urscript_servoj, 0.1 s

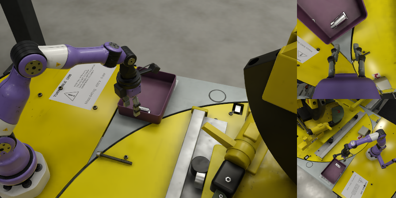R joints -6 30 89 0 60 -8, 365 39 92, 0 0 -100, 23 -97 0, 38. Camera 149 -560 850, 28 60 -75, 90 -44 -2
servoj([-0.1054, 0.5226, 1.5612, 0.0003, 1.0531, -0.1313])
rq_move(136)

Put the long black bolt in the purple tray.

servoj([-0.0693, 0.4521, 1.6736, 0.0014, 1.0175, -0.0154])
